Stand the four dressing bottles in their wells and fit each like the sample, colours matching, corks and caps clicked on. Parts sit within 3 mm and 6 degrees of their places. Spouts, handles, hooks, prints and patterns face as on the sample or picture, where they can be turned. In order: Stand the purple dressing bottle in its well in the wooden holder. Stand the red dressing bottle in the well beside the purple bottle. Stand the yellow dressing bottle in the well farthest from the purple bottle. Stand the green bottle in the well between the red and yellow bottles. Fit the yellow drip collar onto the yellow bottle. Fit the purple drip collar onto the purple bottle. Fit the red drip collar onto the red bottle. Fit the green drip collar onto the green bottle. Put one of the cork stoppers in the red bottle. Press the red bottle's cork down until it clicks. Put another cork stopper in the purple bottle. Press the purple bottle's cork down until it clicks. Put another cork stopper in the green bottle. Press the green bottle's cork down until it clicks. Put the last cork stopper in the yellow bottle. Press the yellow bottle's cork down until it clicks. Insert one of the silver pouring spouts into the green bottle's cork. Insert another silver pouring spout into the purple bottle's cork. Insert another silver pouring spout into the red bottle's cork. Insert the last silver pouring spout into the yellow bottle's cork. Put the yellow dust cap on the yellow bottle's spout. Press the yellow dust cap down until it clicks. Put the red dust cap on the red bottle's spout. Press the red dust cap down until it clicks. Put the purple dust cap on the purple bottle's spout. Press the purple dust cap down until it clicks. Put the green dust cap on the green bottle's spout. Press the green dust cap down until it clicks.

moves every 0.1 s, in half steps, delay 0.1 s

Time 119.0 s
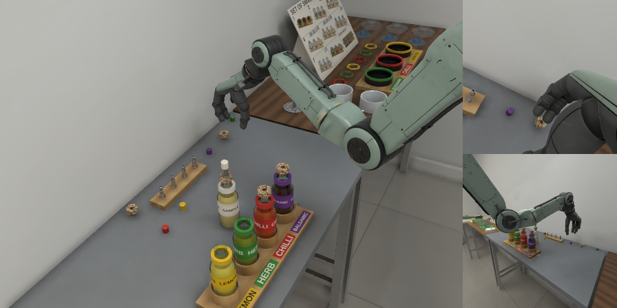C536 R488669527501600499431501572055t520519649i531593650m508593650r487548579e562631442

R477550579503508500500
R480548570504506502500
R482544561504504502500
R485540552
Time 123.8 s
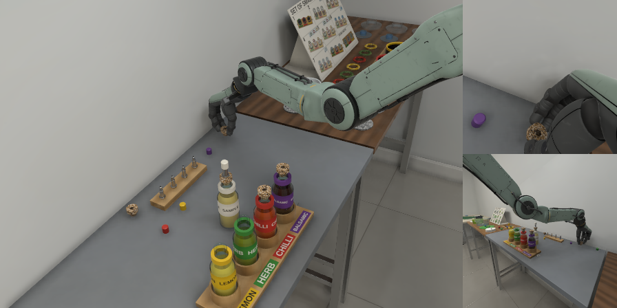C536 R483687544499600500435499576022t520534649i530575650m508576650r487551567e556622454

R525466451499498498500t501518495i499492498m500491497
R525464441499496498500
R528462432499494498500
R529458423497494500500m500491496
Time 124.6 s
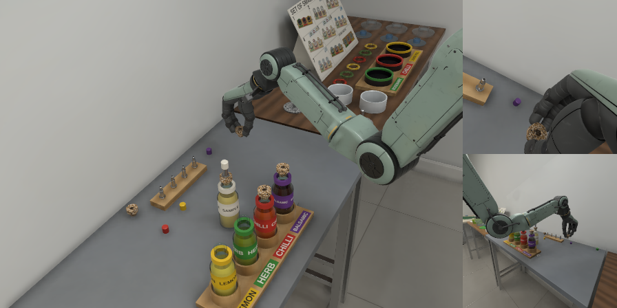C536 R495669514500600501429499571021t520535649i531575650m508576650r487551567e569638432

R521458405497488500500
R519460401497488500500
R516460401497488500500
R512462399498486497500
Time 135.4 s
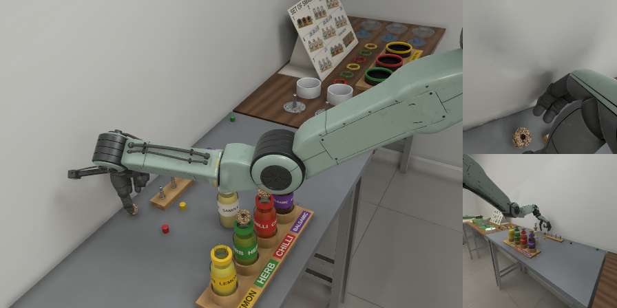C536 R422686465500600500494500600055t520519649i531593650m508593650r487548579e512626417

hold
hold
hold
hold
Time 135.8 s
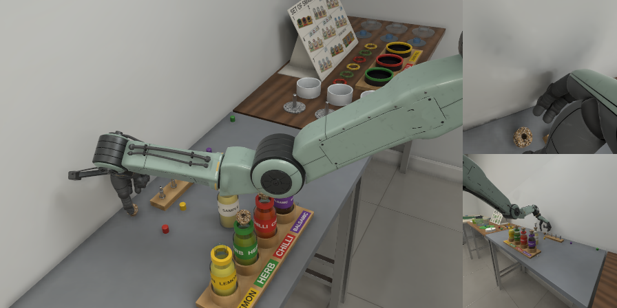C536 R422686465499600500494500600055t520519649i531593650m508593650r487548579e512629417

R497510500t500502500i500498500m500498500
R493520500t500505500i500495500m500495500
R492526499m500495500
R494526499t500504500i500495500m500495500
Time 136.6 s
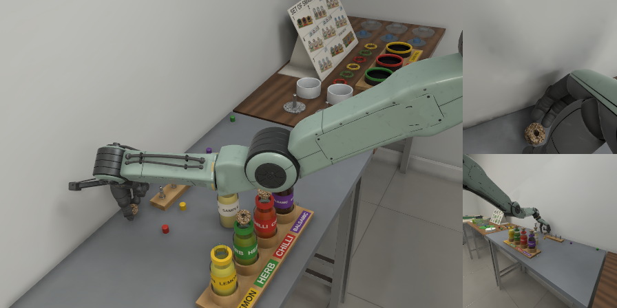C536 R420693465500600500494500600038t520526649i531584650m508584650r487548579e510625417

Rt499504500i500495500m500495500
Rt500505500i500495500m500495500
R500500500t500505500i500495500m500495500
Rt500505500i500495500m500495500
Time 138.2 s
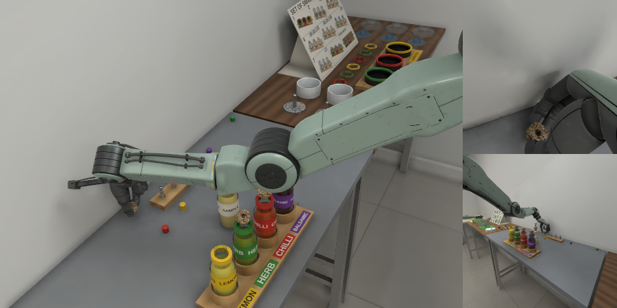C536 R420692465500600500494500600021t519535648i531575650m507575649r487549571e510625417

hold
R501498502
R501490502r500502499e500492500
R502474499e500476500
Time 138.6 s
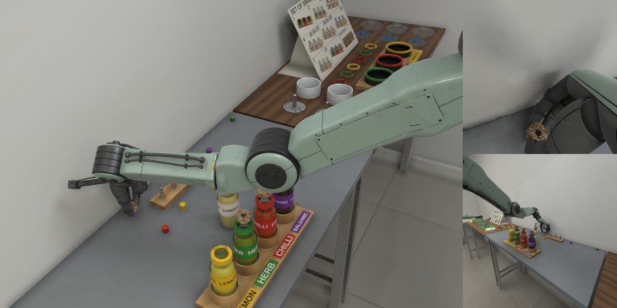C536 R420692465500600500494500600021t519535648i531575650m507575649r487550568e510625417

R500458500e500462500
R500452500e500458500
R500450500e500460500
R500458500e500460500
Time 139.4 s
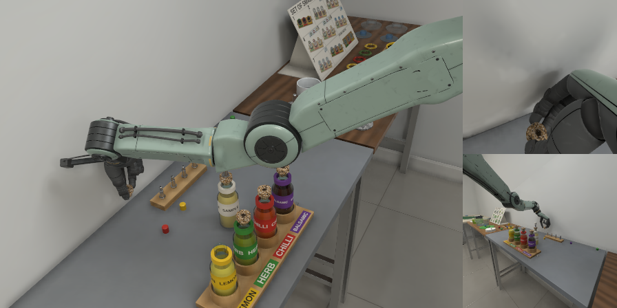C536 R420677465500600500494500600021t519535648i531575650m507575649r487552568e510610417

hold
hold
R510488490500496500500
R522476480500492500500
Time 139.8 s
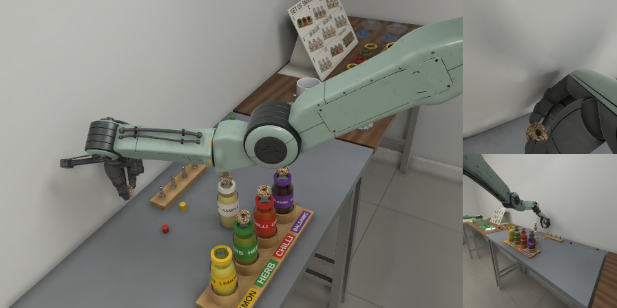C536 R420677465500600500493500600021t519535648i531575650m507575649r487552568e510611417

R532472473500490500500
R534470469500488500500
R536470468500486500500
R538470466500484497500
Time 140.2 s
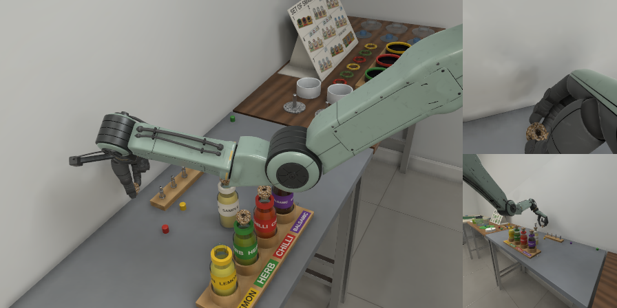C536 R427670458499600500485500599021t519535648i531575650m507575649r487552568e519623414

R541466461500480497500t501517495m500493498
R547462455499476498500
R553460451499474498500
R557458446499470498500
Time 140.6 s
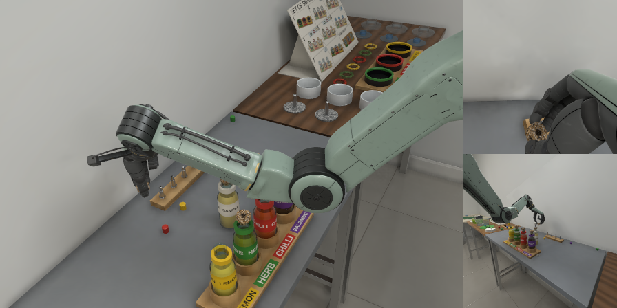C536 R436663449499600500469500595021t519535648i531575650m508576650r487552568e529633410

R558460440499468498500
R560460436499466498500
R564460434499462498500
R567462431499462498500
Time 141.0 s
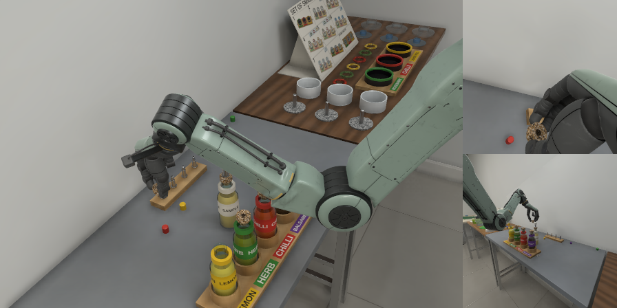C536 R449653436499600500446499584021t519535648i531575650m508576650r487552568e541641406

R568464426499462498500
R568468423499462498500
R570474422500464497500
R570482419500466497500
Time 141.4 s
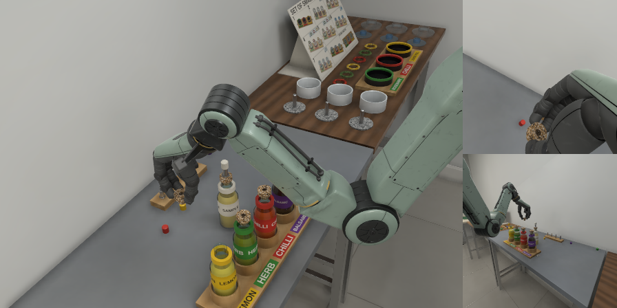C536 R464646420499600501424499566021t519535648i531575650m508576650r487552568e552647402

R568492419498466497500
R564508421498470497500
R554524431499476498500
R536534453499484498500
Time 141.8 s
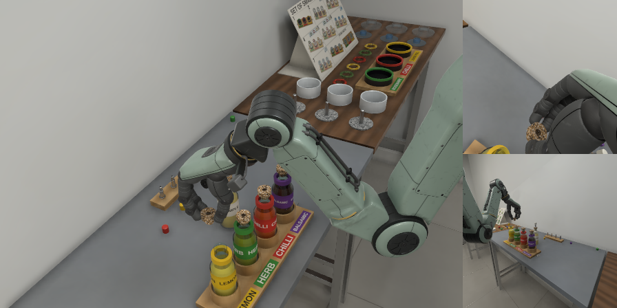C536 R479645402499600501411499546021t519535648i531575650m508576650r487552568e564652398

R517536479498490497500
R505522494
R500508500497498500500
hold
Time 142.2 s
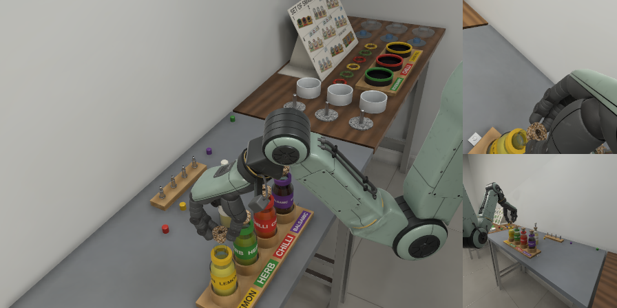C536 R483651398500600500408500540021t519535648i531575650m508576650r487552568e573654397

hold
hold
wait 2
R500498500
hold
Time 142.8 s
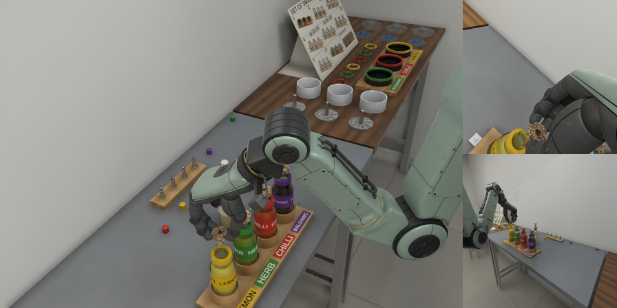C536 R483651398500600500408500540021t519535648i531575650m508576650r487552568e573654397

hold
R499502498
R497508495
R497512492
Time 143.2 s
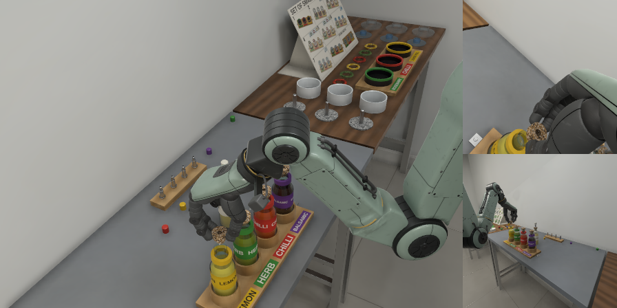C536 R482651398500600500408500540021t519535648i531575650m508576650r487552568e573654397

R498512494
R499510498t503516496i498490497m500491497
R500510500
R500512500
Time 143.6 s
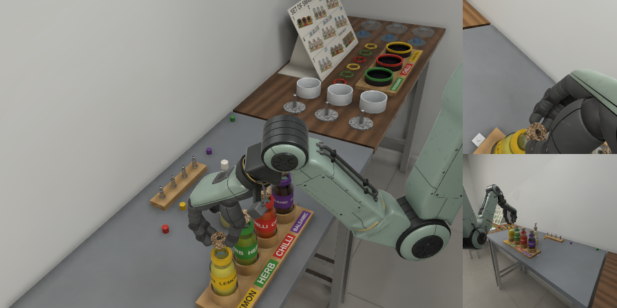C536 R482654397500600500408500540021t519535648i531575650m508576650r487552568e574654397

R500514500
R500514500
R500512500
R500510500
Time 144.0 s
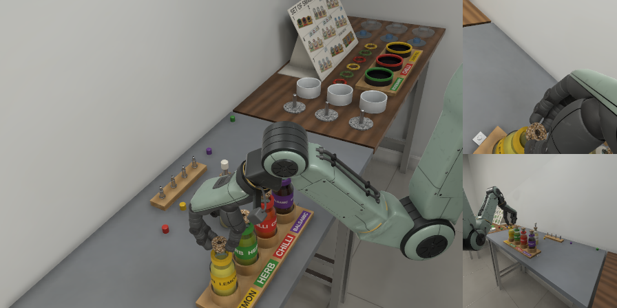C536 R482657397500600500408500540021t520534649i530575650m508575650r487552568e576655398

hold
hold
R500502500t500513497i499493498m500495498
Rt500504499i500498499m500498499
Rt500499500i500501500m500501500
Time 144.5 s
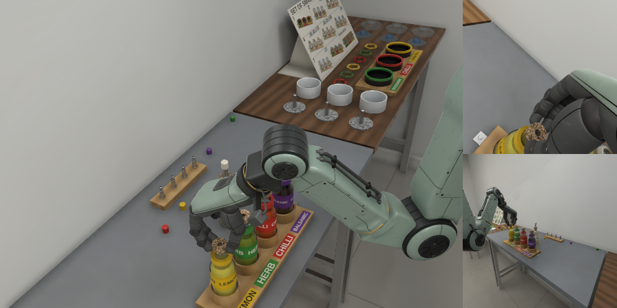C536 R482658397500600500408500540022t520534649i530575650m508575650r487552568e577655398

R500500500
Ri500501500m500501500
Rt500499500i500501500m500501500
R500498500t500497500i500503500m500503500
R500494500t500493500i500508500m500509500r500499503
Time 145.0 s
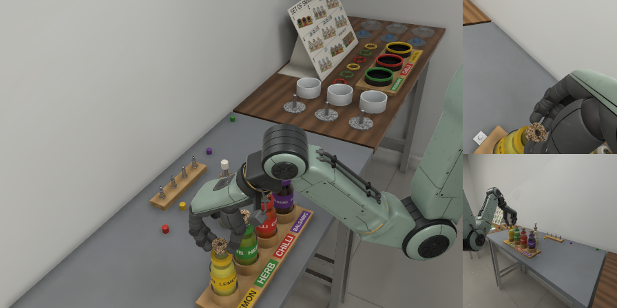C536 R482658397500600500408500540026t520532649i531577650m508577650r487552568e577655398

R500488500i500508500m500509500r500499506
R500484500t500497500m500506500r500499506
R498480501r500499506
R495478503r500498505
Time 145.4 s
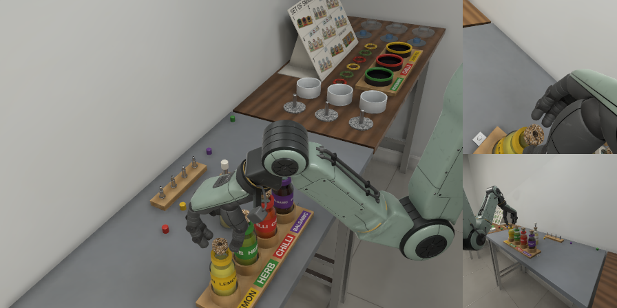C536 R482655397500600500408500540040t519526649i531585650m508586650r487551573e575655398

R482484510r500498505
R470494513
R469502515
R475506513
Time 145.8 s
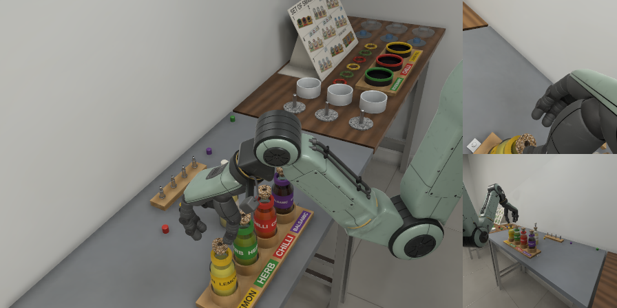C536 R477652399500600500408500540041t519526649i531586650m508586650r487548579e569653398

R487508506
R498510501501500502500
R502516499
R502522499
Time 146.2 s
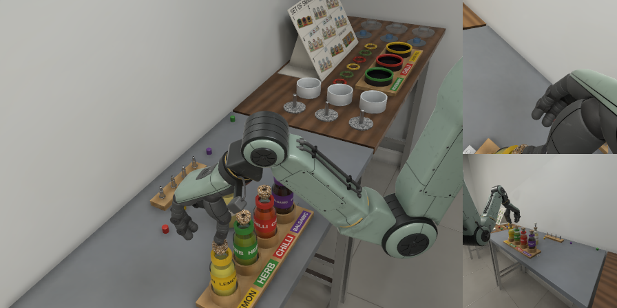C536 R475654400500600500408500540041t519526649i531586650m508586650r487548579e569653398

R500530500t501500500
R498536501
R498536501t502499501
hold
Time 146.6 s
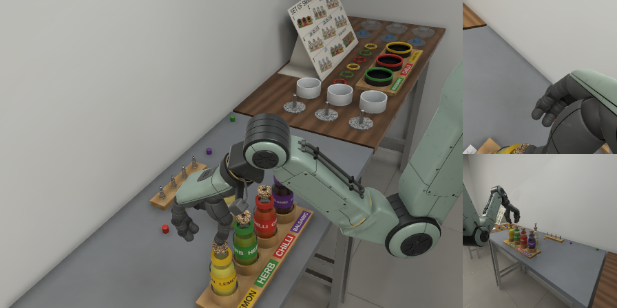C536 R475654400500600499408500540039t518528648i531586650m508586650r487548579e569653398

Rt504498502
hold
R500532503
R500522503t505498502
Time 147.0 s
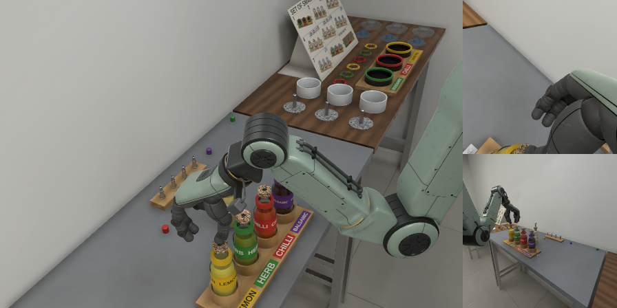C536 R475654400501600499408501540039t518528648i531586650m508586650r487548579e568653398

R500510503
R498496501t504497502
R500486500
R502486499
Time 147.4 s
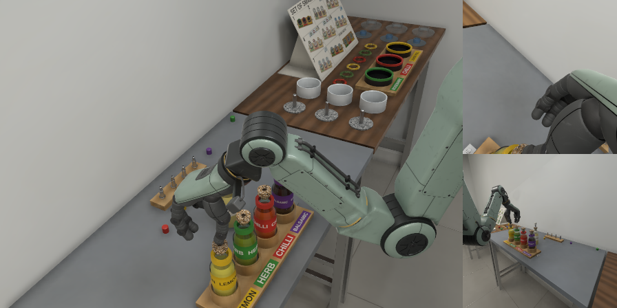C536 R475654400501600500408501540041t521526650i531586650m508586650r487548579e567653398

Rt498501499
hold
hold
Rt499501499
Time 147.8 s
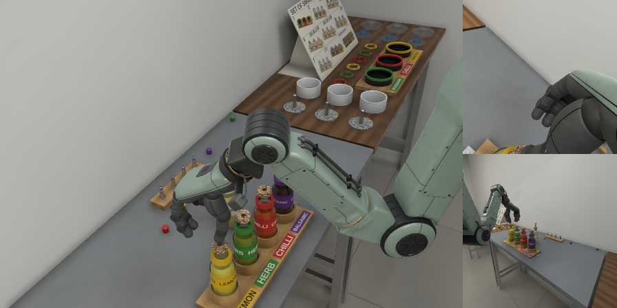C536 R475652400500600500408500540041t521526649i531586650m508586650r487548579e567653398

Rt499496500i499506501m500495498
Rt499484502i496519503m499480485
Rt500471501i495529501m499471465
R500500500t500467498i494531497m500474448
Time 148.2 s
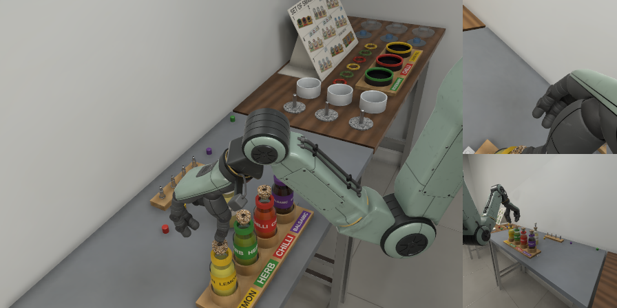C536 R475652400500600500408500540050t519516651i528599653m507572640r487548579e568653398

Rt500476497i493520496m501486462
Ri494510497m501496481
Rm501499493
Rm500501495
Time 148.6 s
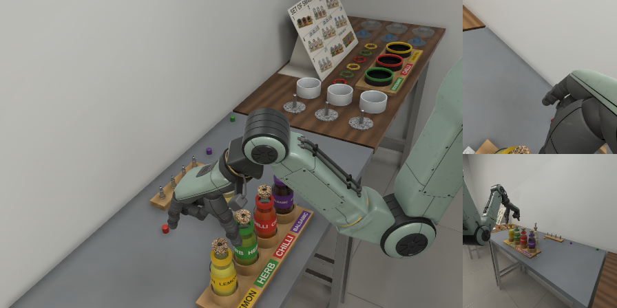C536 R475652400500600500408500540081t519488647i520625648m508552594r487548579e568653398

R500498503t500506501i500498500
R490494514t500510501i500495501
R478492532500498500500t500512501i500492501
R462494558500496500500t500512500i500491501
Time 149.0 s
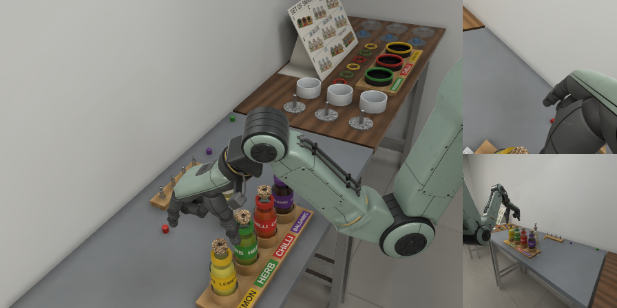C536 R474651401500600500408500540075t520493648i520622649m508553590r487548579e566653398

R451498580500494500500t500511500i500490501
R448502593500492500500t500511500i500490500
R449510594500494500500t500511500i500490500
R451516595501494502500t500511500i500490500
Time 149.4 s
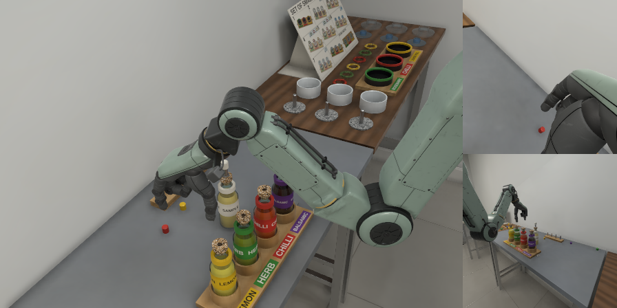C536 R464651417500600500406500535055t520507648i520610650m508553590r487548579e558650404

R453520596501494502500t500511500i500490500
R454526595501496502500t500510500i500489500
R457532596501496502500t500509500i500489500
R460538593501496502500t500507500i500489500
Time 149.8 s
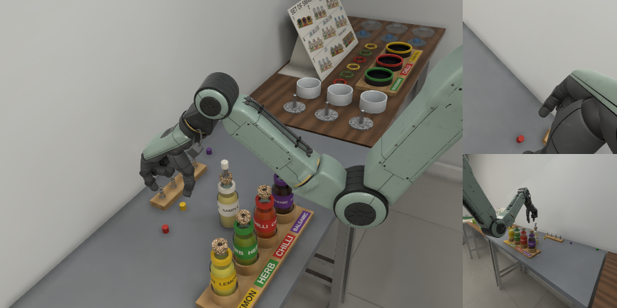C536 R454655438501600500405501531035t520521649i520597650m508553590r487548579e551646413

R462542592t500501500i500495500
R464548591501498502500t500502500i500495500
R467552589t500499500i500498500
R472556585t500506499i500492499m500500498r500500499
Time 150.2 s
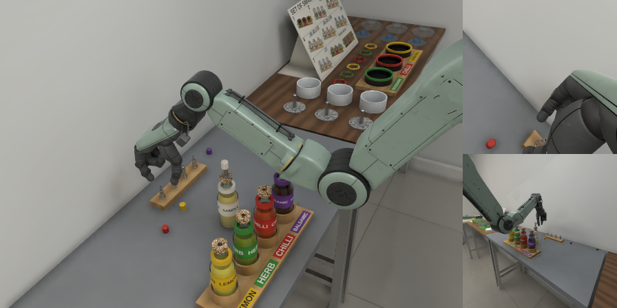C536 R445664459501600499404501529025t519526649i520588650m508552590r487548579e546642422

R476558578t500501500i500498500m501500500r500500501
R483550556t500504499i500496499m501500500r499500500
R491538533t501510498i501490498m500500497r500500497
R496520515t500499500i500501500m499500501r500500501
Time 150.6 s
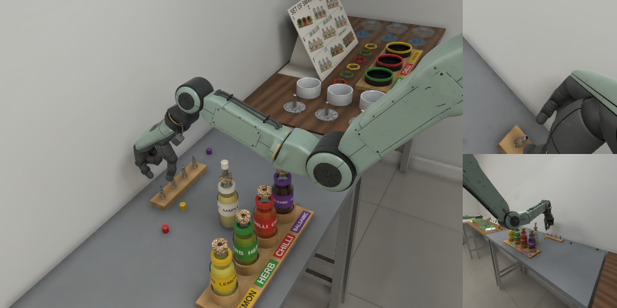C536 R440676476501600499404501529019t520529648i520583650m508552589r487548580e542637430

Ri499504501r500500501
Rr500500502
R500500497501500502500
hold
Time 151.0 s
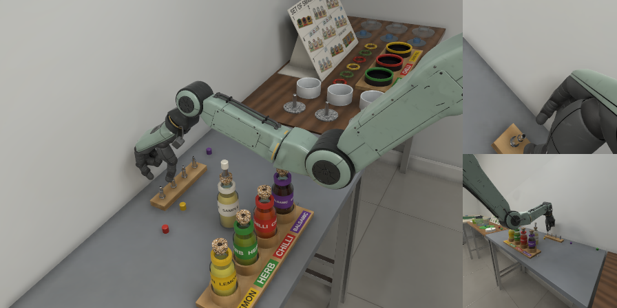C536 R439679478500600500404500529020t519529648i520584650m508552590r486548580e542637430

R500504497t500501500i500499500
R499514496t500504500i500495500
R499526491
R499534491i500495500
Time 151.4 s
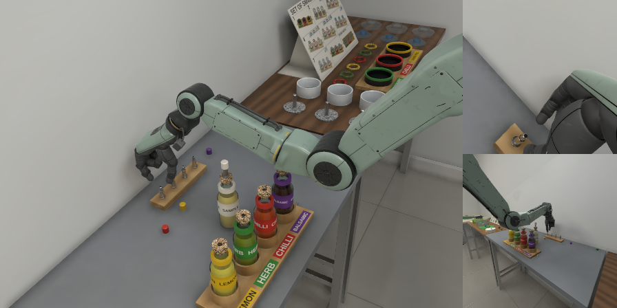C536 R439680477500600500404500529019t519529648i520582650m508552590r487548580e543637430

R498538494t500503500i501495500
R499534496i501495500
R500526497t500503500i501495500
R502518499t500503500i500495500
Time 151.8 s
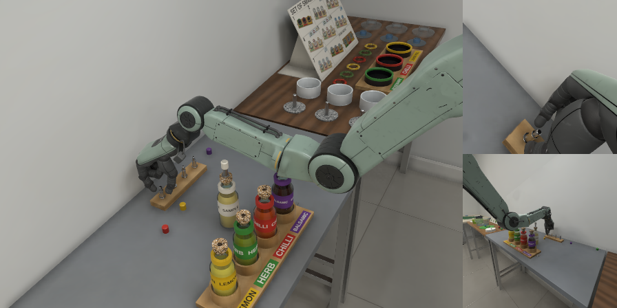C536 R439688475500600500404500529011t520533648i521576650m508552590r487548580e543638429

R500510500t500503500i500495500
Rt500503500i500495500
Rt500503500i501495500
Rt500503500i501495500
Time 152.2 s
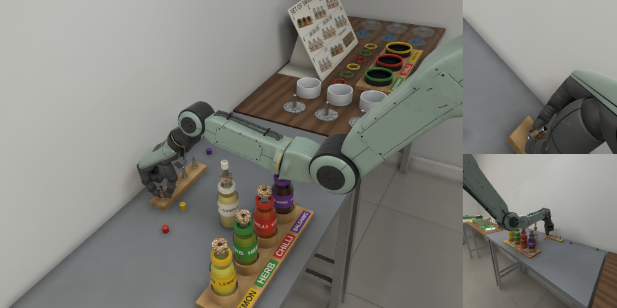C536 R439691475500600500404500529005t520537648i521570650m508552590r487548580e544639428

Rt500503500i501495500
Rt500499500i500499499
Rt500504499i501495498m500500499r500500499
Rt500509497i501490496m501500496r500500497
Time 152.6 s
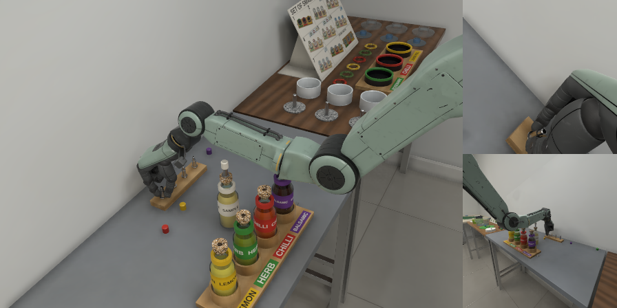C536 R439690475500600500404500529002t520538649i522567651m507552590r487548580e544639428

R500494500t501513497i502488496r500500496
R500488500m500500496
R500484500i502488496m500500496r500500497
R500484500m500500496r500500497
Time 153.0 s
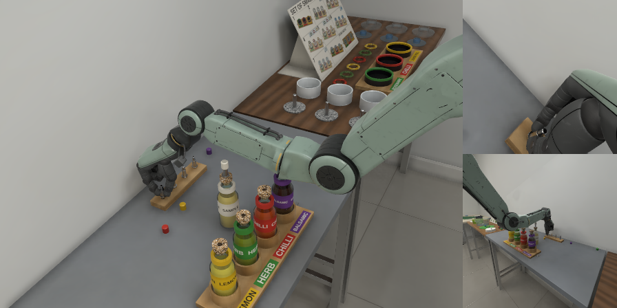C536 R439689475500600500404500529000t519540648i522566650m508552586r487548576e544639429

R500484500m500500496r500500497
R500486500m500500496r500501497
R500490500m500500496r500501497
hold
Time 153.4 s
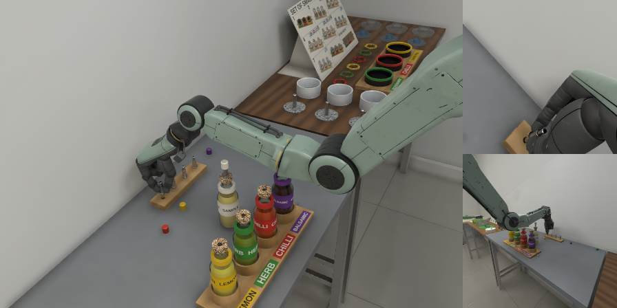C536 R439686475500600500404500529000t519540648i522565650m508553581r487549572e543638429

Rt502511497m500501497r500501497
hold
R501498502
R501488502m500501499r500502499e500488500
